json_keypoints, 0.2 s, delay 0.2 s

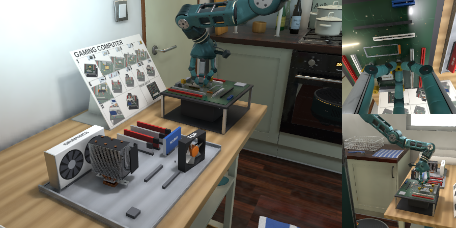R 465 -307 142, 3 -2 -100, 93 37 2, 11, tips 0 -15 153, 12 7 151, -11 6 152. Base. Camera 583 759 488, 0 -91 -41, -100 1 0
{"arm": {"points": [461.2, -304.7, 262.3, 450.3, -312.6, 142.0, 479.3, -301.1, 142.7], "thumb": [0.0, -14.9, 152.6], "index": [12.1, 7.0, 151.1], "middle": [-11.1, 6.4, 151.7]}, "base": [0.0, 0.0, 0.000]}

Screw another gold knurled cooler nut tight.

{"arm": {"points": [442.0, -309.1, 262.9, 454.7, -301.7, 143.4, 472.1, -311.1, 146.3], "thumb": [0.0, 1.3, 144.7], "index": [-2.6, -1.9, 142.2], "middle": [6.3, -3.2, 141.0]}, "base": [0.1, 0.0, 0.000]}
